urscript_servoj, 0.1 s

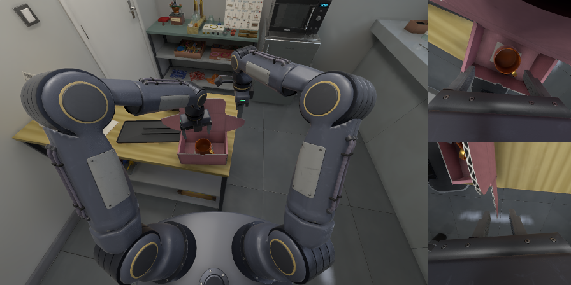R joints -17 42 2 67 -24 79 -65, 559 -110 234, 0 -5 -100, 100 -1 0, 36. L joints -23 36 0 94 -27 57 55, 484 75 171, 9 4 -100, 29 -96 -1, 95. Torso joints 554. Base. Head 0 54. Camera 46 -1 718, 58 0 -81, 0 -100 0
servoj([-0.3013, 0.7397, 0.0313, 1.1698, -0.4102, 1.3823, -1.1264]) # right
rq_move(171) # right
servoj([-0.4011, 0.6207, 0.0033, 1.6449, -0.4768, 0.9981, 0.9661]) # left
rq_move(36) # left
set_torso([0.554])
set_base([0.000, 0.000, 0.0000])
set_head([-0.0011, 0.9490])

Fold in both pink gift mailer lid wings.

servoj([-0.2949, 0.5111, 0.0553, 1.6651, -0.4754, 1.0676, 0.6579]) # left
rq_move(45) # left
set_head([-0.0019, 0.9467])
